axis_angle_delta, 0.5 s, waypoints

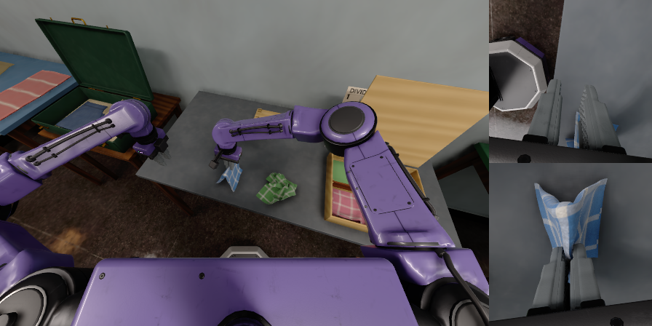R 491 62 108, 0 0 -100, 32 95 0, 8. L 461 300 202, 0 0 -100, 95 -31 0, 22. Base. Head 0 57. Camera 120 0 708, 54 0 -84, 0 -100 0

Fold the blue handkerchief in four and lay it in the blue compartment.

right position: -0.1 0.1 8.0; rotation: -0.57 0.82 -0.01 0.3; gripper: 0.4
left position: 0.0 0.0 0.0
base: 0.0 0.0 0.0
head: 0.0 -0.1
